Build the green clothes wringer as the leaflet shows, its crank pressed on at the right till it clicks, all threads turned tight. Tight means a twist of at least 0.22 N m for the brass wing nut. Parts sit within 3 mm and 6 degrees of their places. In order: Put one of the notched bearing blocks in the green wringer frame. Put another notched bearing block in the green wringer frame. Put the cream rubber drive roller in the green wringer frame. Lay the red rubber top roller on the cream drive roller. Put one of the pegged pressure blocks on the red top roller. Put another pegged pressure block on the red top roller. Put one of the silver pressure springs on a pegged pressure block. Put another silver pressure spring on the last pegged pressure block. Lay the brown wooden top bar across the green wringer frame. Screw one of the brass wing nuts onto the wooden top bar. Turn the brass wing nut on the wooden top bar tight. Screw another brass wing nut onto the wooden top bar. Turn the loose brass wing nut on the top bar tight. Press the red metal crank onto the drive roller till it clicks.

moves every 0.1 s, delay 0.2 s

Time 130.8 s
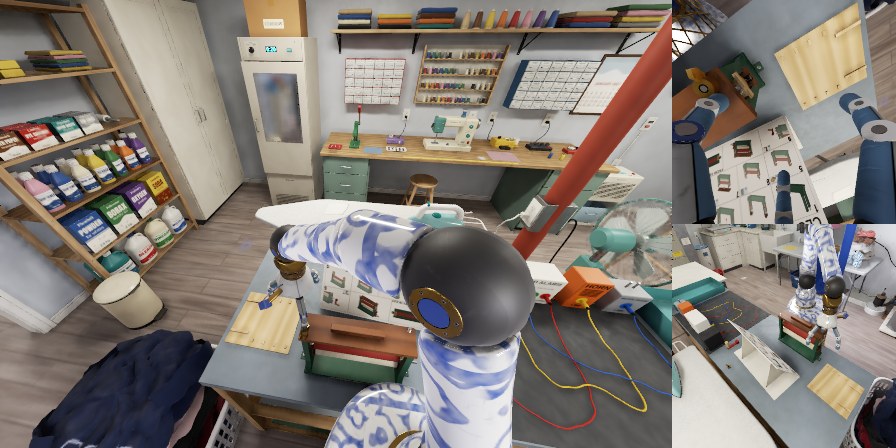C539 R477637337494599514463485592134t500427647i566538647m434538647e530537276

R495500478t500496500
R484500483t500494499
R478500494t500495499
R476501505t500496499
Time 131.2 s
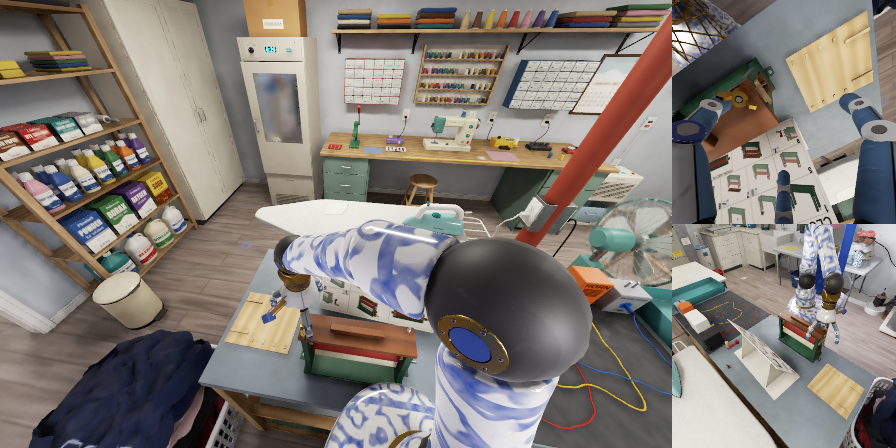C539 R476637329494599514462485591135t500425647i566538647m434538647e531536272

R483500516
R493500522t500502500
R506500522t500504501
R516500517t500506502
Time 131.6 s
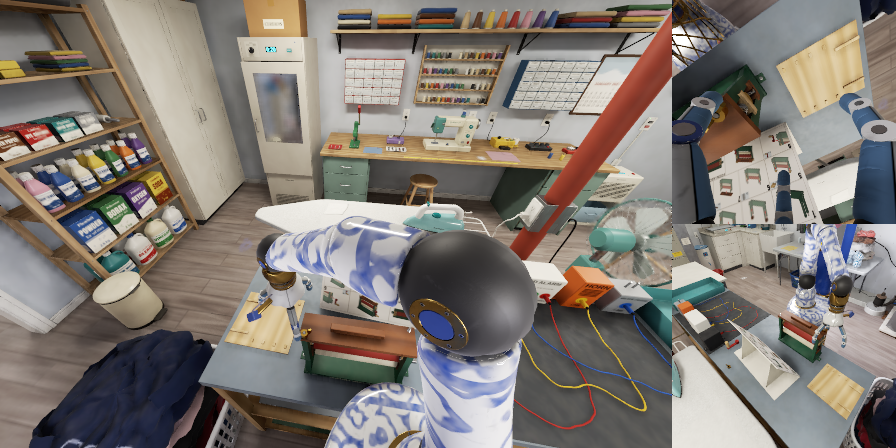C539 R470638335494599514462485591140t500418645i566538647m434538647e527538278

R525500507t500506502
R526500495
R517500483
R506500477
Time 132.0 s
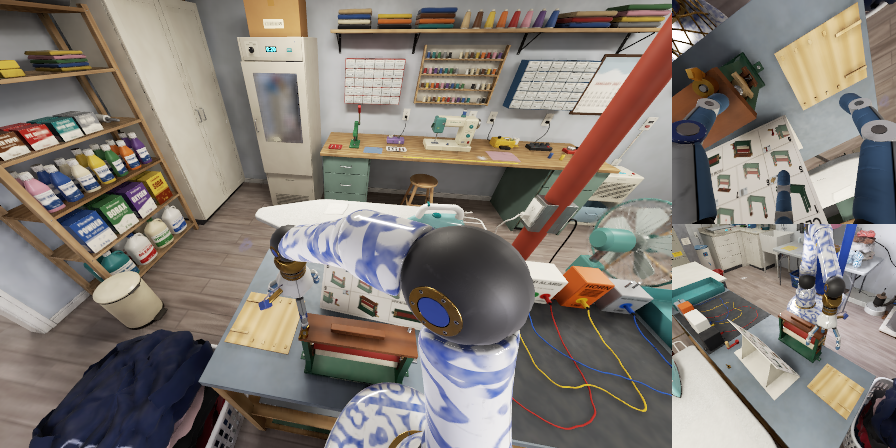C539 R477638337494599514463485592134t500427648i566538647m434538647e530537276

R494501478t500497499
R484500483t500495499
R479500496t500495499
R480500506t500497499
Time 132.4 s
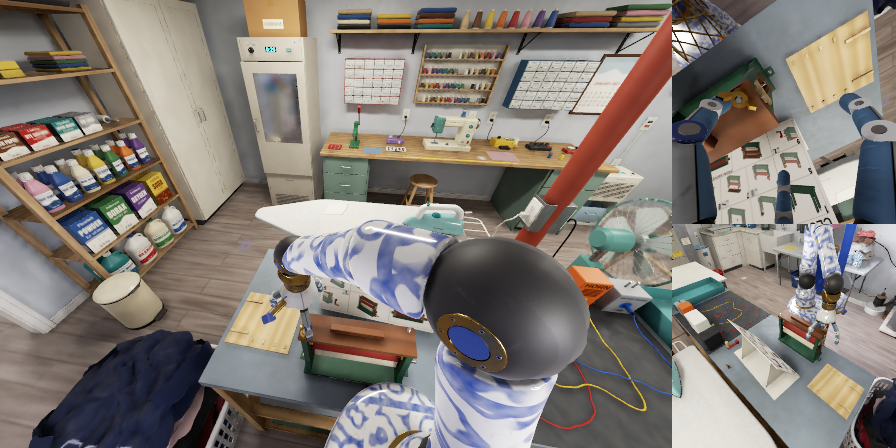C539 R476638329494599514462485591135t500426647i566538647m434538647e531536272

R487500508t500499499
Rt500503500
Rt500507502
Rt500509503
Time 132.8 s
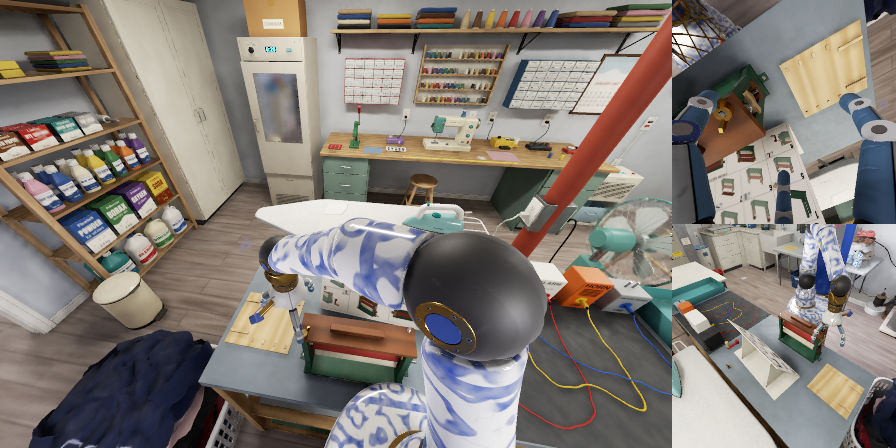C539 R471638330495599514461485591141t500417644i566538647m434538647e528537276

R499499502500503501500t500510503
R506499505500515501500t500512503
R514500508500527501500t500513503
R518500511500534500500t500513504
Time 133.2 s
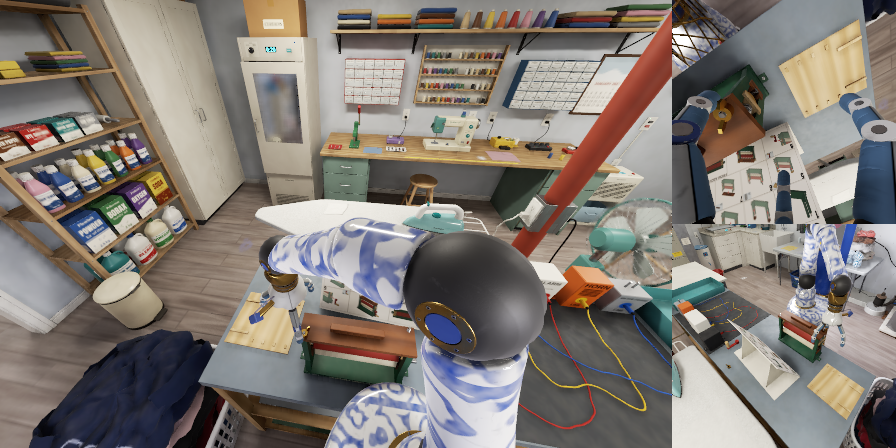C539 R472638331495599514468485593140t500418644i566538647m434538647e528537275

R519499513500536500500t500514504
R520499513500536500500t500516504
R520499512501534501500t500519505
R514499510501523500500t500522506
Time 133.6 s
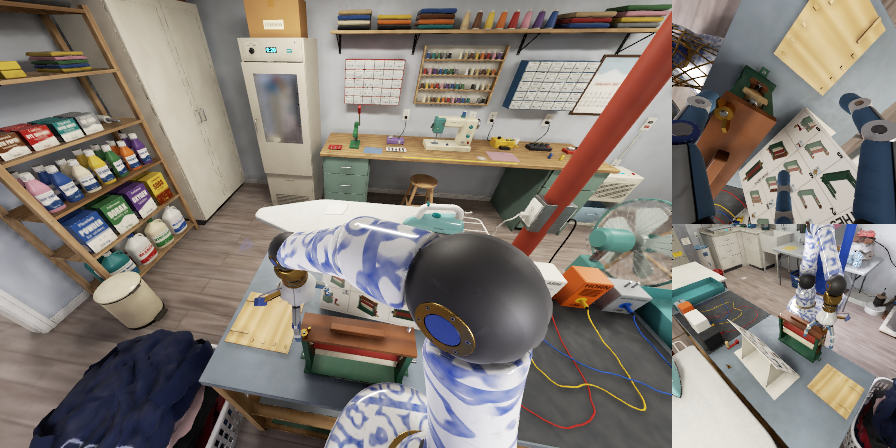C539 R482638334502599513519486597142t500415643i566538647m434538647e529537275

R507499508t500523506
Rt500525506
Rt500526506
R502499506t500516505i498499500m502499500
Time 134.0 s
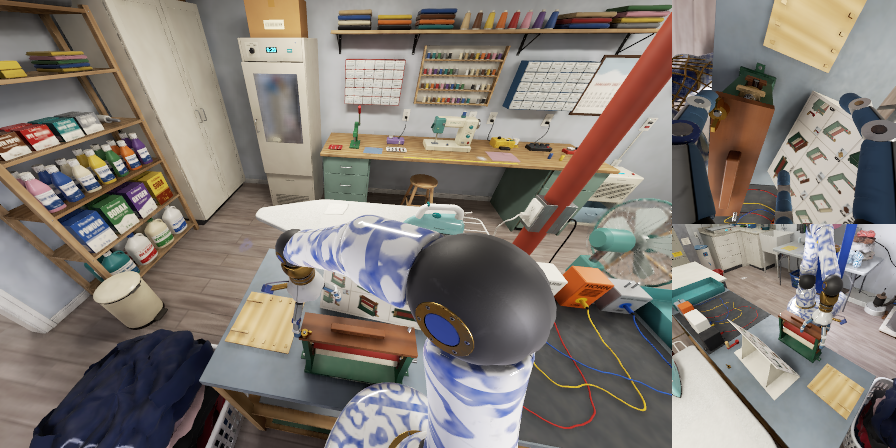C539 R484638335504599513532486594141t500416644i566538647m434538647e529537275

R500499499t500509503i494497500m507496500
R498498492t500507503i491495500m510495500
R497493490t500506502i491495499m510495499
R498487492t500503501i491495500m510495500
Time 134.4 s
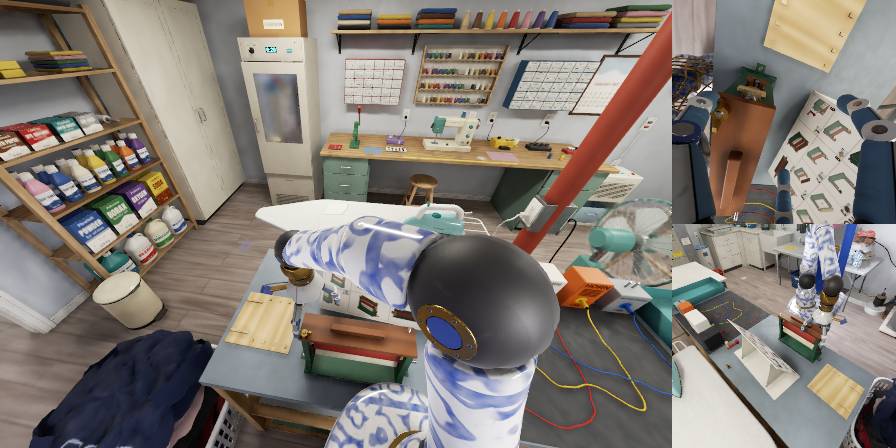C539 R483638333504599514533486593129t500420646i560535647m440534647e529536273

R501480497i491495500m510494500
R505476502500499500500i490494500m511494500
R513479510500498500500i490494500m510494500
R521484517500498500500i490494500m510494500
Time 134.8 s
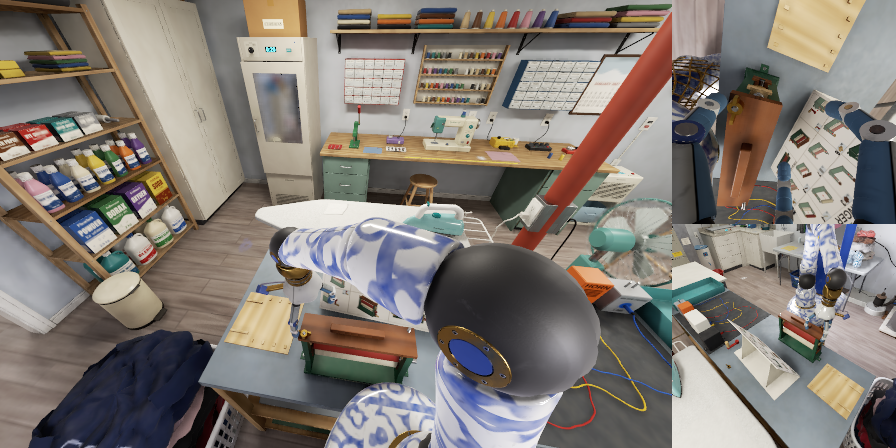C539 R484630331504599514532485594109t500423647i549528647m453528647e532535269

R531487525499497500500i490494500m510494500
R539488531499497500500i490494500m510494500
R543488534500496500500i489494500m510494500
R544488535500496499500i489494500m510494500
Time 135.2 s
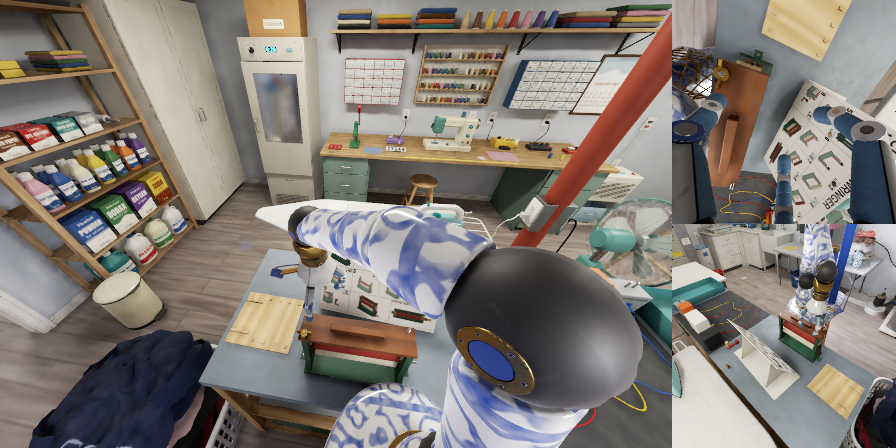C539 R495624341503599513529486595091t500423647i537521647m465521647e535534269

R544487535500496499500i489494500m511494500
R546488536500496499500t500513501i497499499m502499499
R546488536500496499500t500520501i494497498m505497498
R545487536500496499500t500513500i496498500m503498500
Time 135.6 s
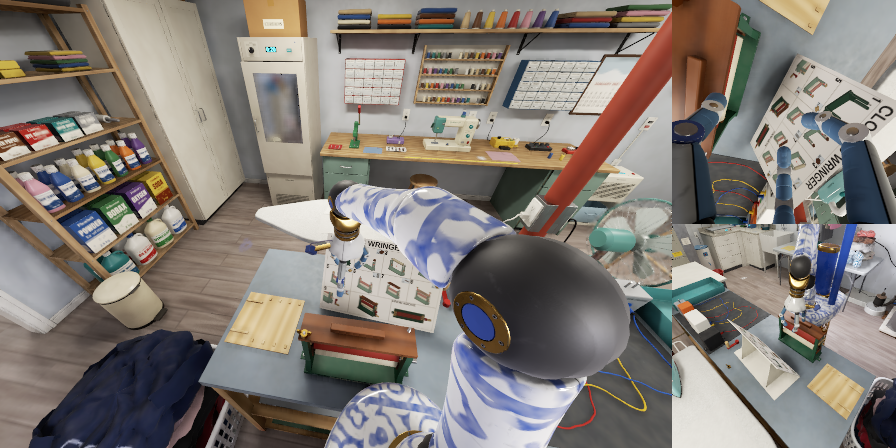C539 R514619355503599513523487597072t500426647i525515647m475514647e537535274

R544488536500496499500t500510499
R545489536500496500500t500510499
R545490536500496500500t500514499
R545492536501496499500t500512500
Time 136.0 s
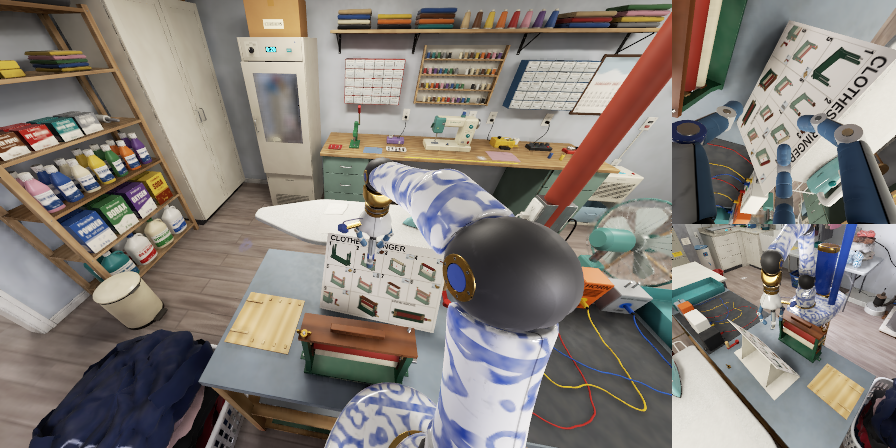C539 R532614371502599512517487598055t500444647i522513647m478513646e540538284

R544497536501496499500t500512500
R545501536500495499500t500512500
R545509536500495500500t500512500
R544516535501496500500t500512500
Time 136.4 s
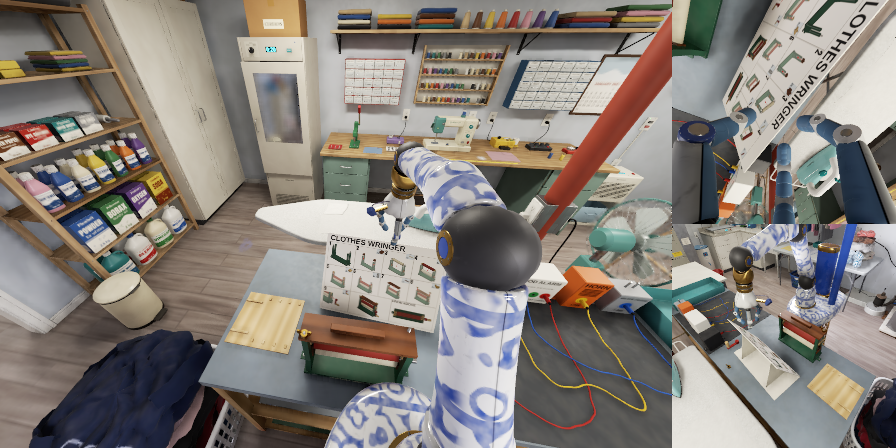C539 R551612386502599512510488599044t500460647i521513647m478513647e546545298

R541524533501496499500t500503500i499499500m501499500
R537531530501496499500t500503499i495497498m506497498
R532538527500496499500t500503500i501500500m499500500
R528544523500496499500t500505500i502501500m499501500
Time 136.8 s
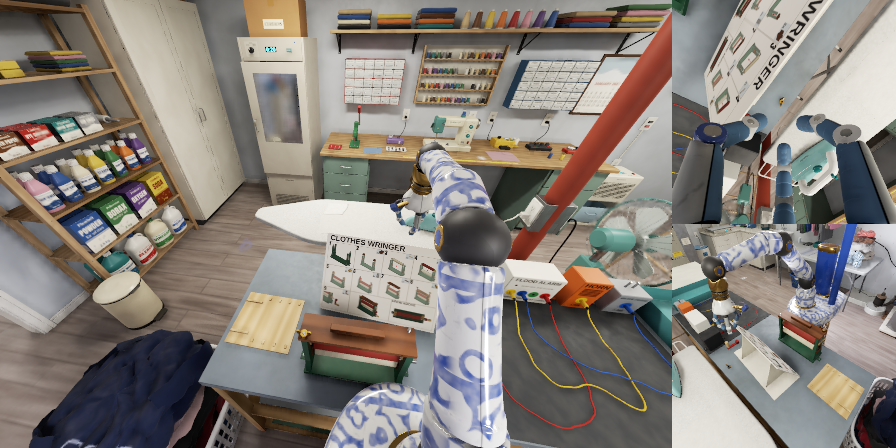C539 R569623401502599512503488599033t500470646i519511646m481511646e553558312

R523549519501496500500t500504500
R519553516501496500500t500501499i497498499m503499499
R514555513501496499500t500501500i501500500m499500500
R510557510501496499500i501500500
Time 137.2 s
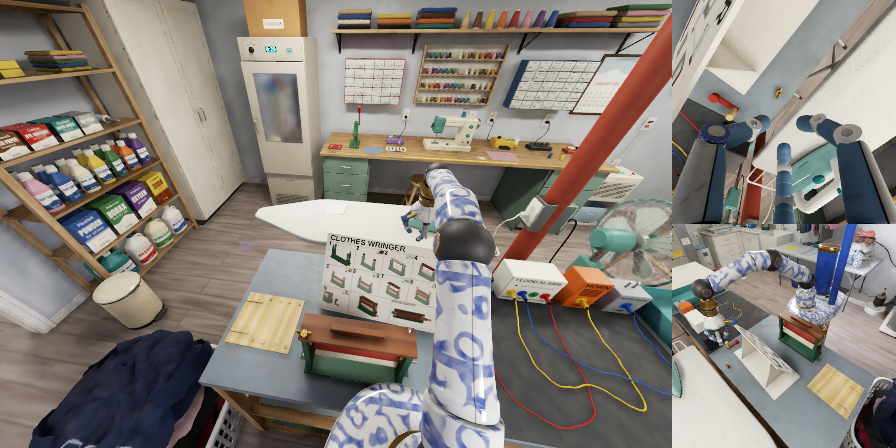C539 R578641408501599511498489599033t500474646i521512646m480512646e560572322

R507557507500496500500m498501501
R506556505500496500500
R504552503500496499500
R501545502501497499500
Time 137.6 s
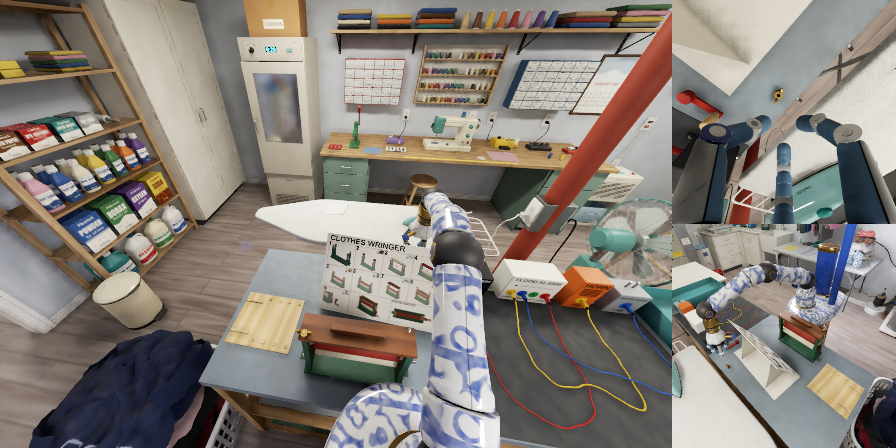C539 R582667412501599511491489599034t500475646i522512646m478513647e563585328

R500534501501498500500
R500523500500498500500
R500511499500499500500
R500503500
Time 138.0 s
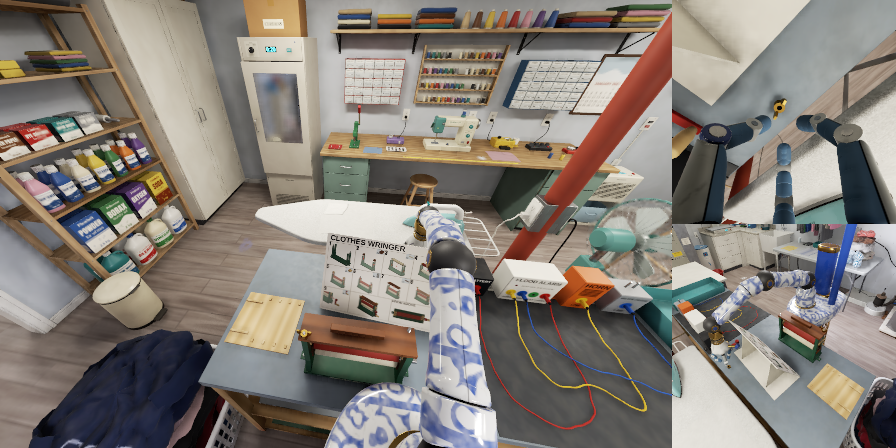C539 R582681412501599511488489599034t500475646i522512646m478513647e564592330

hold
R500500500
R500501500
R500508499
R500516499
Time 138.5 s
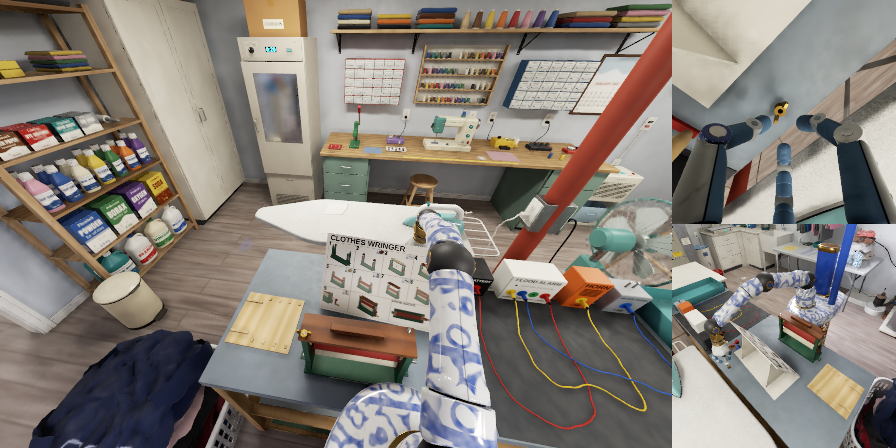C539 R583681412501599511488489599034t500475646i522512646m478513647e564593330

R500522499
R500523500
R500521500
R500516500
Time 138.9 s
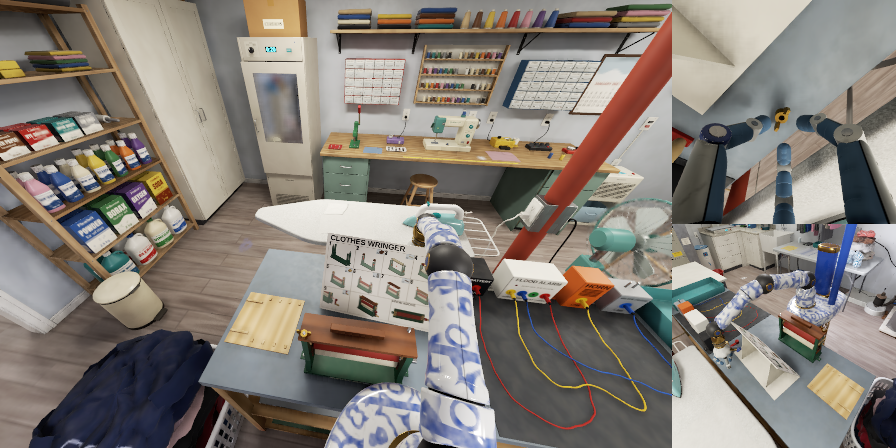C539 R583688412501599511488489599034t500475646i522512646m478513647e565597332

R500509500
hold
hold
hold
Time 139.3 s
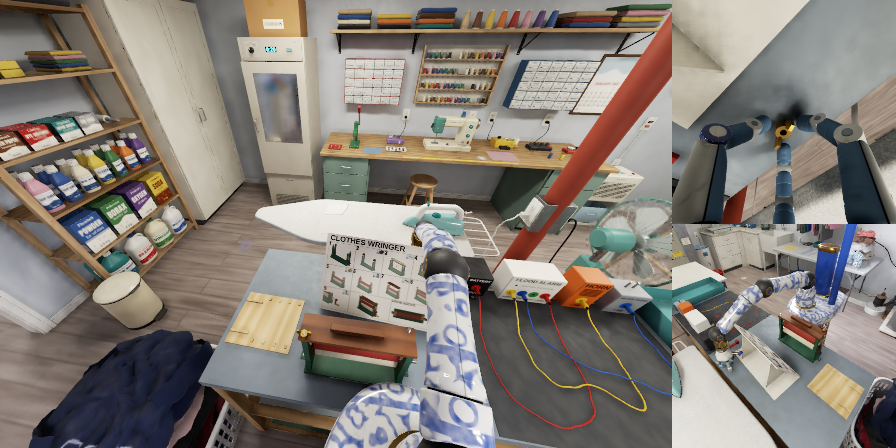C539 R583694412501599511488489599034t500475646i522512646m478513647e565600332

Rt500505500i496498500m504497500
hold
Rt500505500m505497500
Rt500505500i496498500m505498500
Rt500505500i496498500m505498500
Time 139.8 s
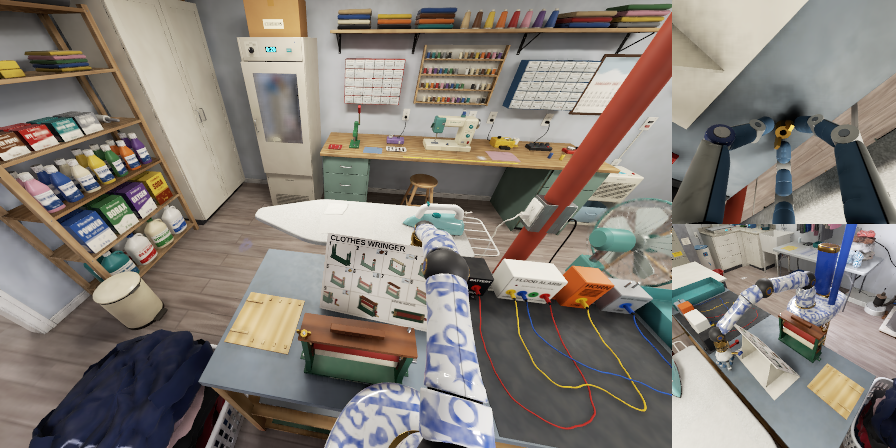C539 R583694412501599511488489599026t500480646i519510646m482510647e565600332

Rt500505500i496498500m505497500
Rt500502500i496498500m505497500
Rt500499500i496497500m500499500
Ri496497500
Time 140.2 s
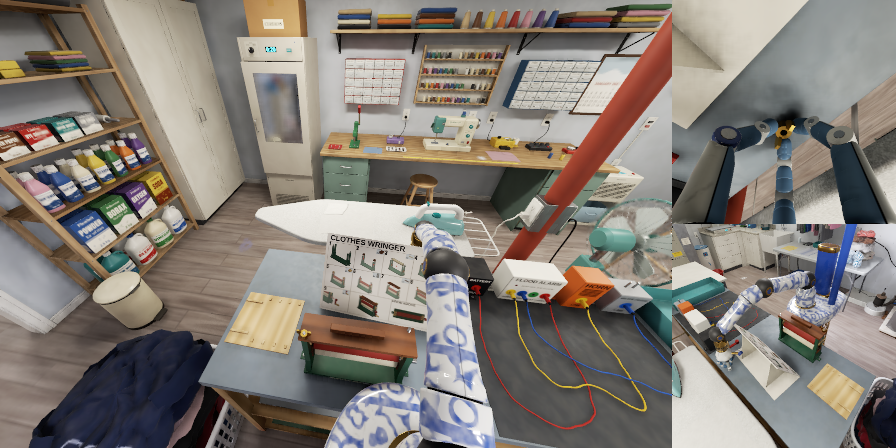C539 R583693412501599511488489599017t500483647i514509647m487508648e565600332

Rt500502500i499499500m502498499
Rt500506498i497498498m508496497
Rt500509496i493496495m512494494
Rt500509496i491494495m512493494
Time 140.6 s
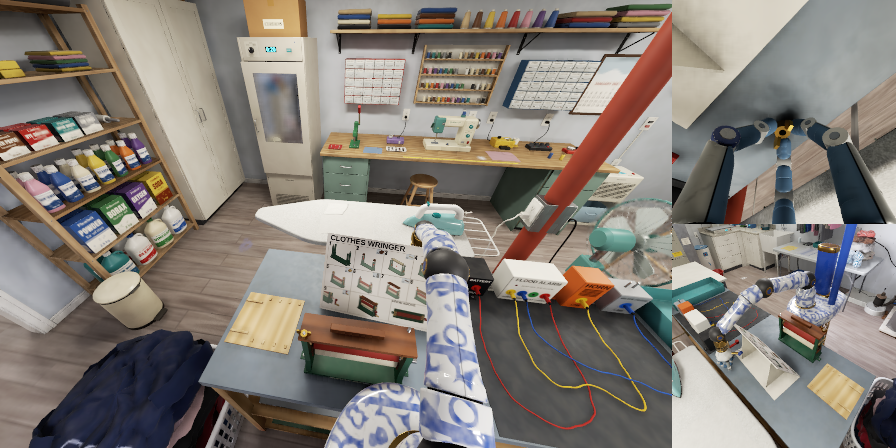C539 R583693412501599511488489599016t500483647i513508647m487508647e565600332

hold
Ri491495495m510492494
Rt500509496i490495495
hold
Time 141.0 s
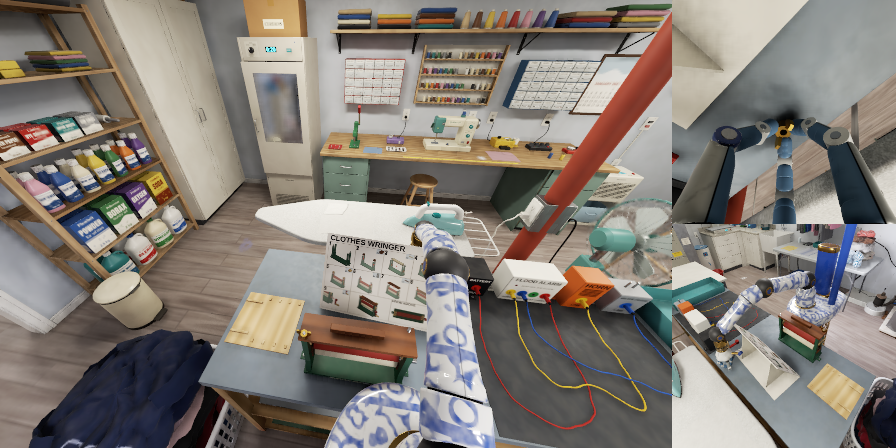C539 R583694412501599511488489599014t500484647i513507646m488508647e565600332

R500493500m511492494
R500482500i490494495
R500467500
R500455500
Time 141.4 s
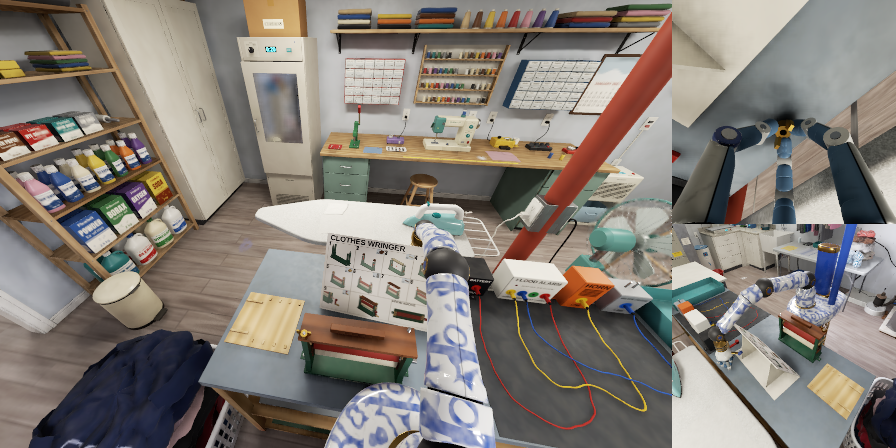C539 R583690412501599511488489599014t500484647i512507646m488507647e564598332

R500443500
R500436500
R499432500499499500500
R499431500
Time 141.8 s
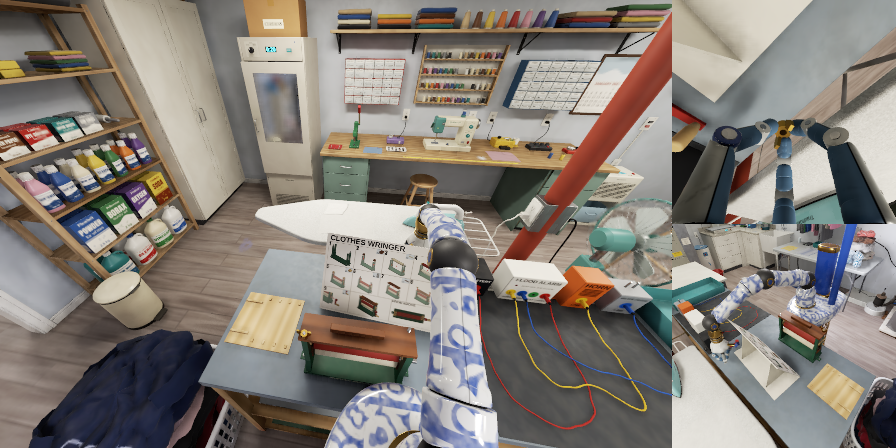C539 R583665412501599512488488599014t500484647i512507646m488507647e564586328

R499432498499495499500
R498435494499488499500
R496441487498480499500
R493448480497474499500
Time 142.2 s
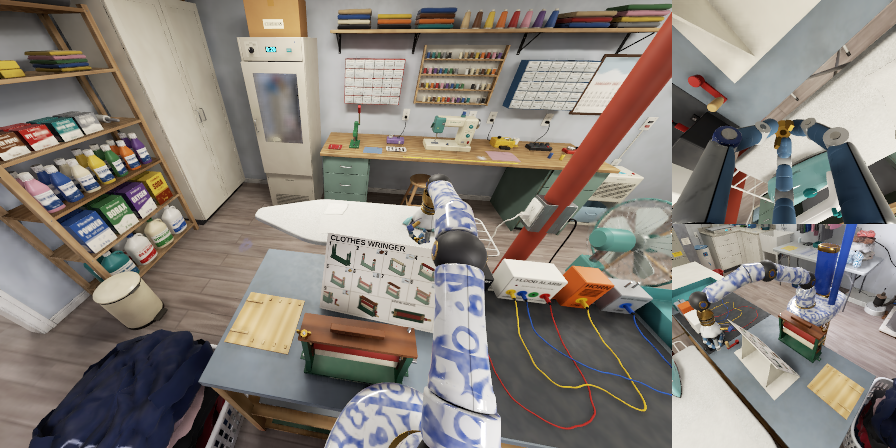C539 R582641411501599511480489597014t500484647i512507646m488507647e563578325

R489459471497469498500
R485470461497466498500
R482480452497465499500
R481489448497464499500
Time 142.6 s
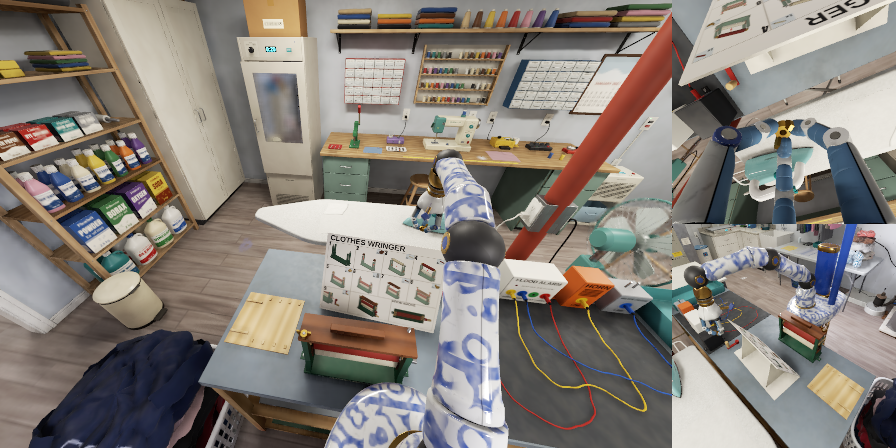C539 R577622397500600508437494577014t500484647i512507646m488507647e561563315

R480496443497462500500
R478500438497459500500
R477503436497458500500
R477504436497457500500
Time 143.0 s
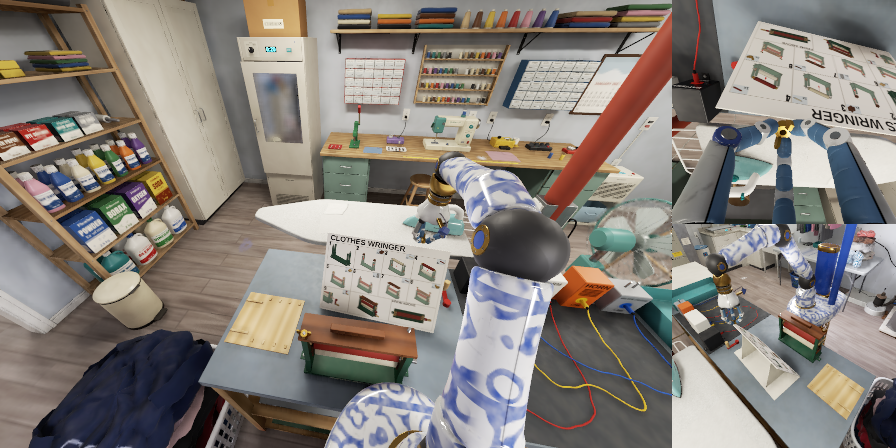C539 R570620376498600505408496539014t500484647i512507646m488507647e559545294

R477505435497456501500
R477505434497456502500
R477505435497457502500
R477505436497457503500
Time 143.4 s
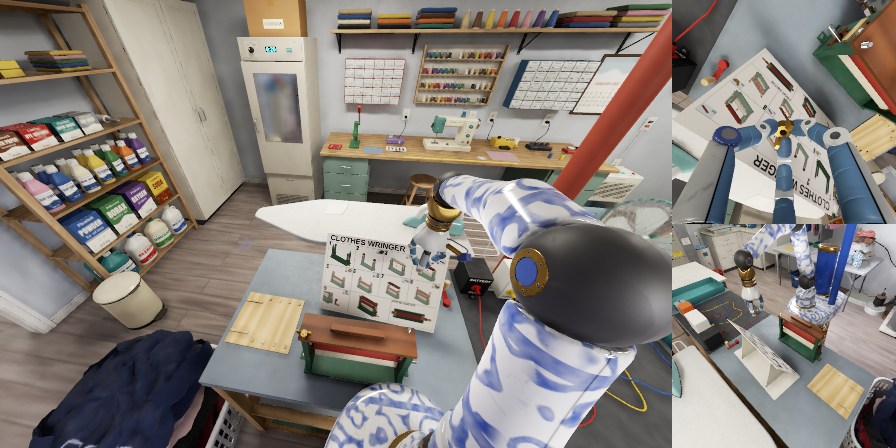C539 R560622349497600501403497478014t500484647i512507646m488507647e552535272

R478508440498459503500
R482512450498464503500
R487516465498472503500
R493518480498480502500
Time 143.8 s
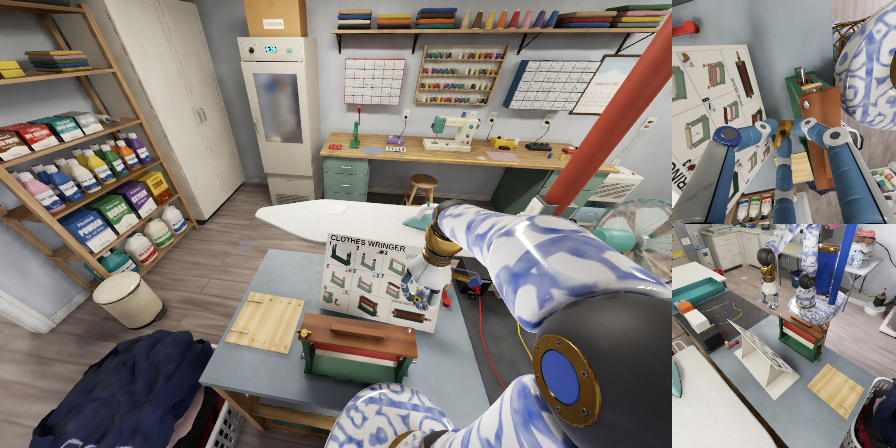C539 R552626325495600496430494429014t500484647i512507646m488507647e541532254

R497515491499488502500
R499507497500494501500
R500502499
Rt500510495i491494495m510491494
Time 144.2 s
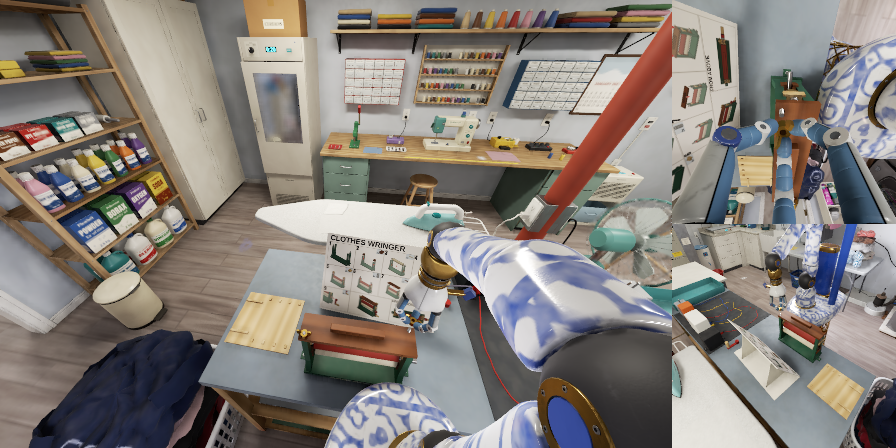C539 R550631319494600494446492416014t500484647i512507646m488507647e540532252

hold
R501502501500498500500
R501508501500493501500
R500512500500490501500
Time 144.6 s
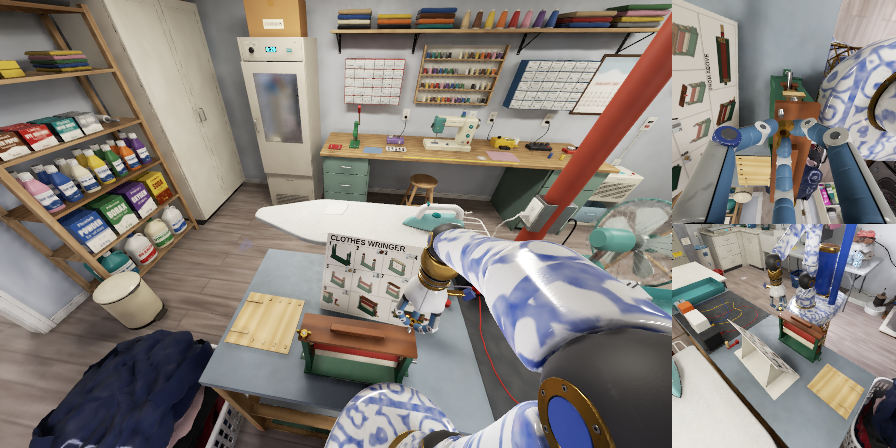C539 R550632319494600494447492415013t500484647i512507646m488507647e541532252

R500512500500490501500
R500510500501493500500
R501509500501497500500
R500509499
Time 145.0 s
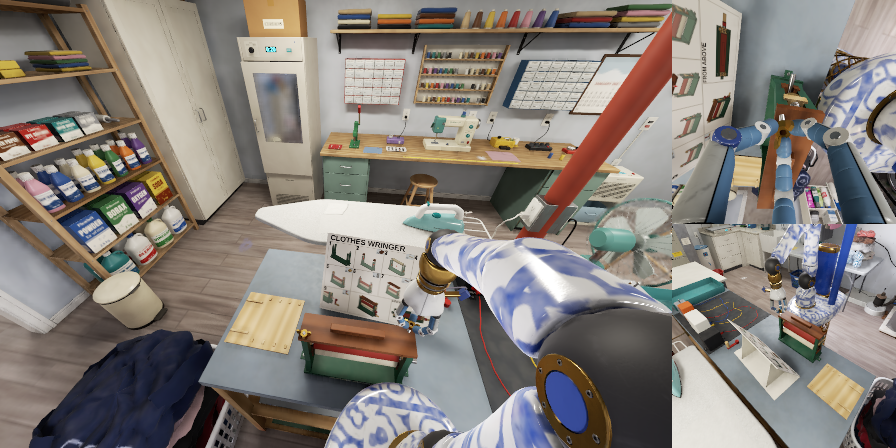C539 R550637319494600493459491409013t500484647i512507646m488507647e542532255

R500509500
R500507500
hold
hold
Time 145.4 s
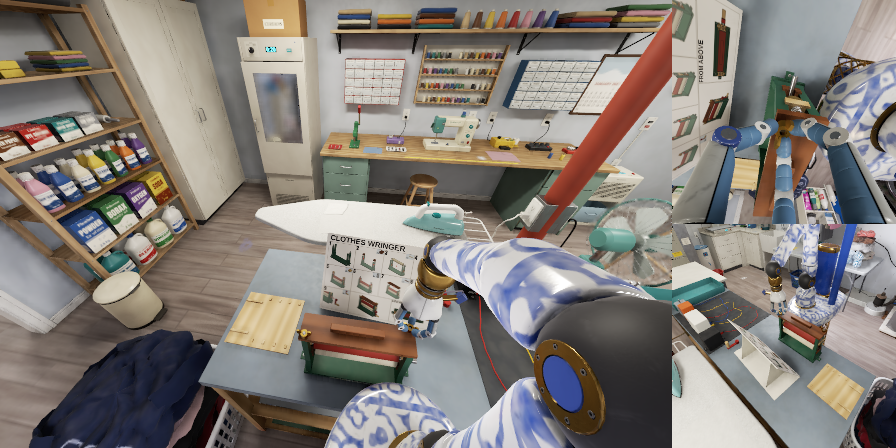C539 R550640319494600494459492409013t500484646i512508646m488507647e543532257

R500501500500522500500
R500501500500544500500
R500501500500555500500
R500501500500556500500
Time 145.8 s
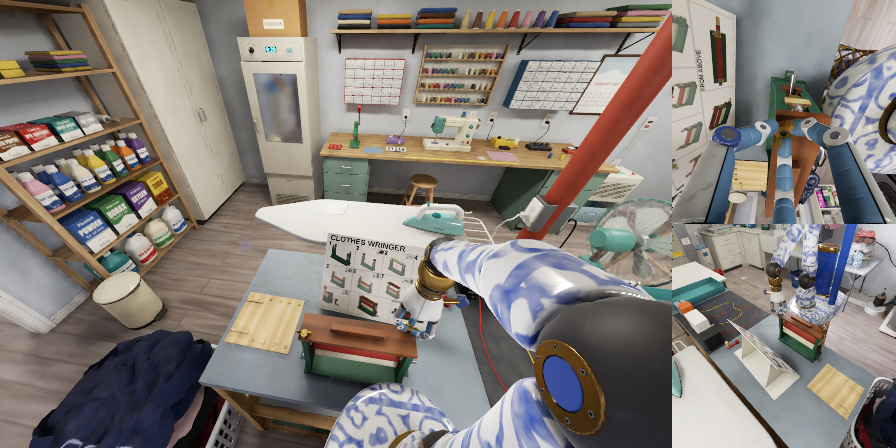C539 R550640319492600496435492425013t500484646i512507646m488508647e543532256

R500501500500555500500
R500501500500555500500
R500501500500556500500
R500501500500557501500
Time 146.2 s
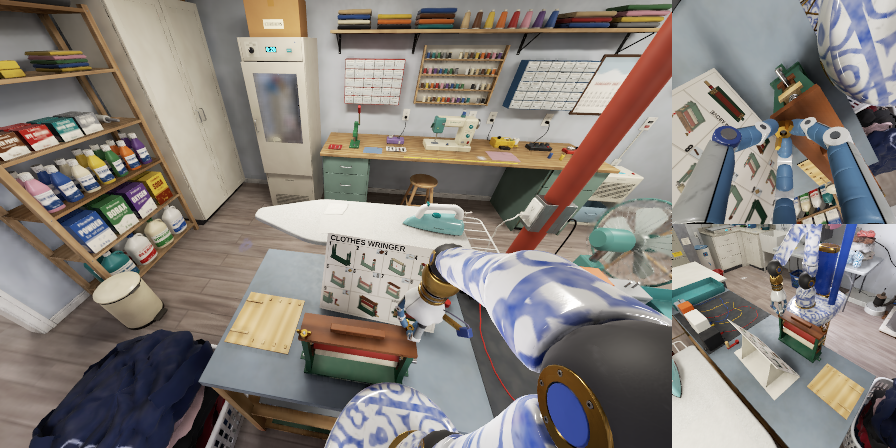C539 R550640320492600504400492503013t500484646i513507646m488508647e541532252

R500501500500556501500
R500501500500556500500
R500501500499556500500
R500501501499557500500
